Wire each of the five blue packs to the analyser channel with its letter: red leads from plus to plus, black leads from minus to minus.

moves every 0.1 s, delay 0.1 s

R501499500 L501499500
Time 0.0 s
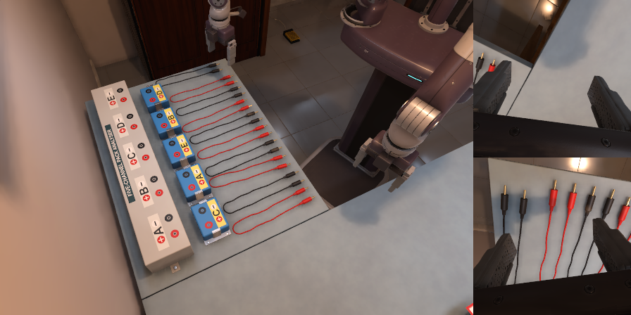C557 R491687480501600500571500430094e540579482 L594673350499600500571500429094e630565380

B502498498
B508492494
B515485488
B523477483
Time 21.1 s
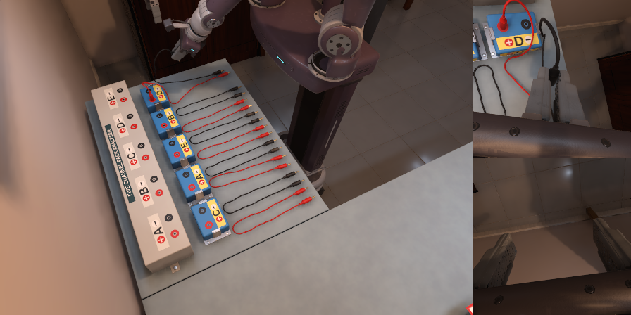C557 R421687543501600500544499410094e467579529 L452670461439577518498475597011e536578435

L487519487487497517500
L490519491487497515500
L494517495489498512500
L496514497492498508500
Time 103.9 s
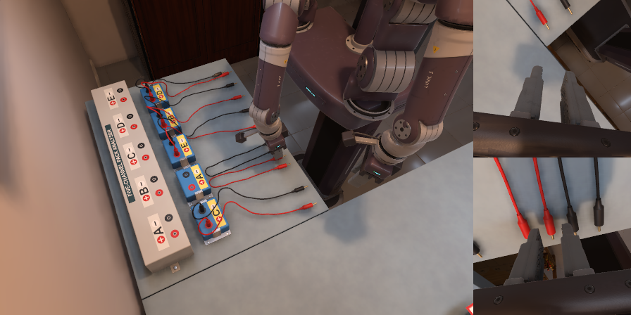C557 R538706388524597509465500594025e530586409 L579667343484598507541500591025e590549370

R502502501502500494497
R504505500504500488500
R503507500504500486500
R502507500505500486500
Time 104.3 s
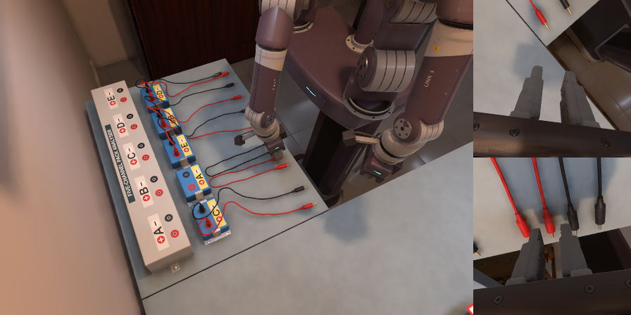C557 R539707388533594513465500594022e528590408 L579667343484598507541500591025e590549370

R502507501505500485500
R501508501504501486500
R500508501502501492500
R500507501
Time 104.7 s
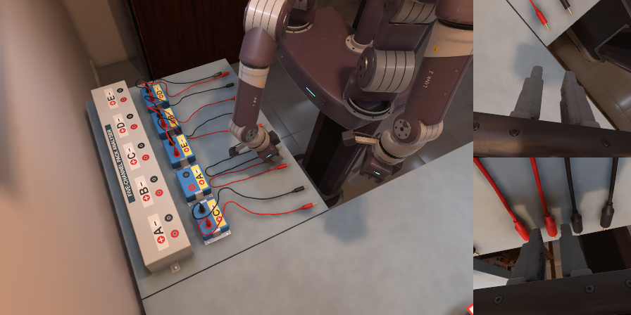C557 R540711388552583519465500594022e521601406 L579667343484598507541500591025e590549370

R501505501500500500500
R501502501500500500478
hold
hold
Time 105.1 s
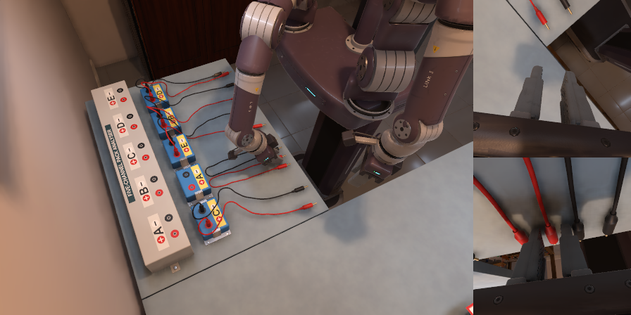C557 R539713388554582520466500594012e520604405 L579667343484598507541500591025e590549370

hold
hold
R501495501
R501488501499500501500
R500479501495500503500
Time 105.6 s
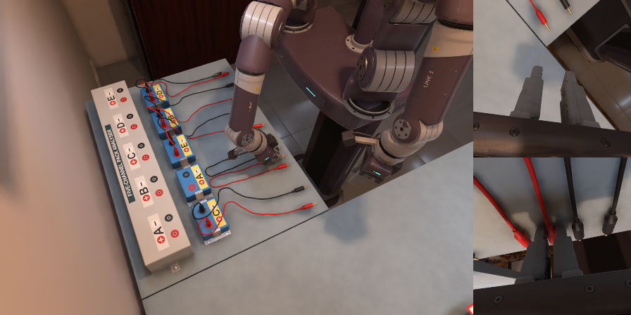C557 R540712388554582520466500594011e520603406 L579667343484598507541500591025e590549370

R499471501491500505500
R497462501488500508500
R494456499485499510500
R489453496483499513500
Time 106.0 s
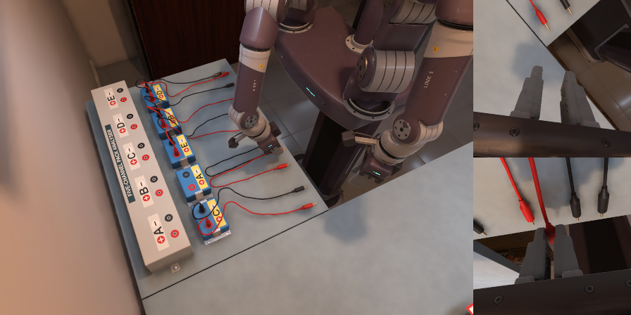C557 R539700388547588509466509593011e522587411 L579667343484598507541500591025e590549370

R484453494482500515500
R478454491481500518500
R471457487481500522500
R464464484481501526500
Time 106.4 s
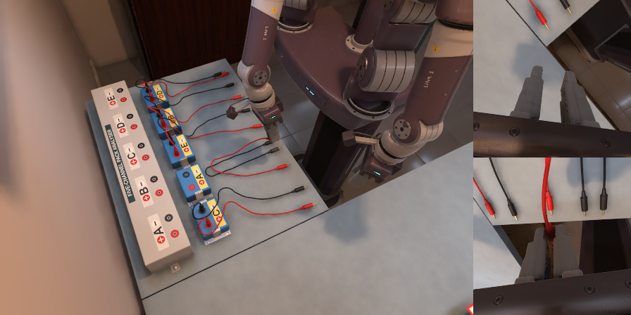C557 R532680385526595482461527588011e529565427 L579667343484598507541500591025e590549370

R457471481483502528500
R453482479486504530500
R451492477488505532500
R456502479492506531500
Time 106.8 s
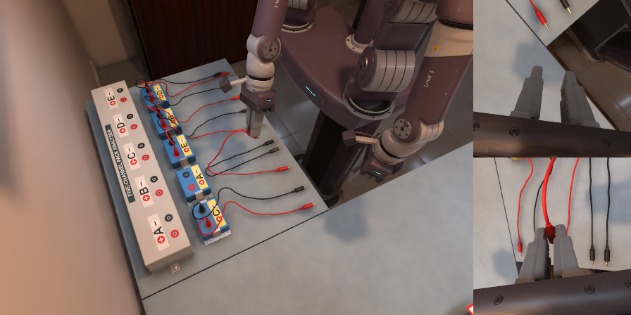C557 R514668376487590458451531581011e535558437 L579667343484598507541500591025e590549370

R462510482495507528500
R469516486497507524500
R477519489500507521500
R483521492501507518500
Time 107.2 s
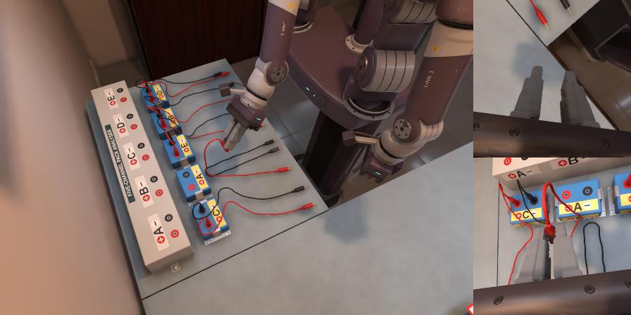C557 R497671368449573454448517584011e536568427 L579667343484598507541500591025e590549370

R487522495502507515500
R491519498502505512500
R495515499502504509500
R498509500
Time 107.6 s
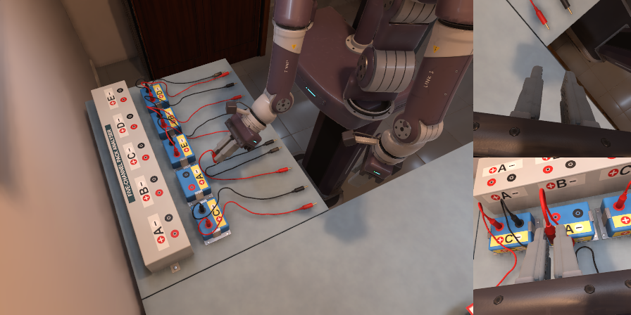C557 R491680365429560462454502589011e537582415 L579667343484598507541500591025e590549370

hold
hold
hold
R489489495
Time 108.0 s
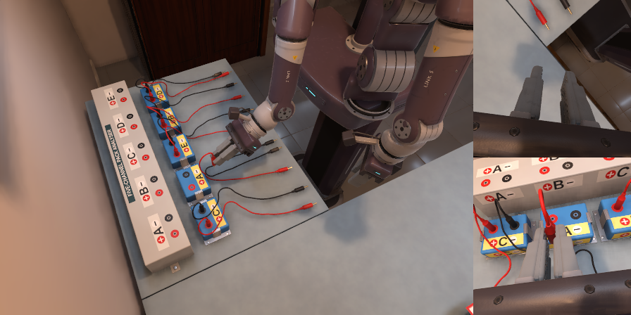C557 R490682365426558464456500590011e538585413 L579667343484598507541500591025e590549370

R477480489
R469487485
R467500483
R474517487
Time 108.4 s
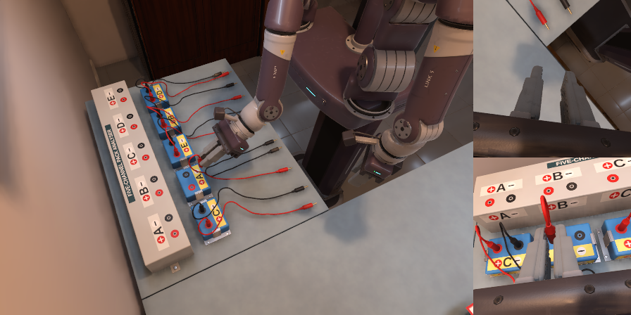C557 R480678359427558465456500590011e533583413 L579667343484598507541500591025e590549370

R484529492
R492530496
R498527500
R500521502
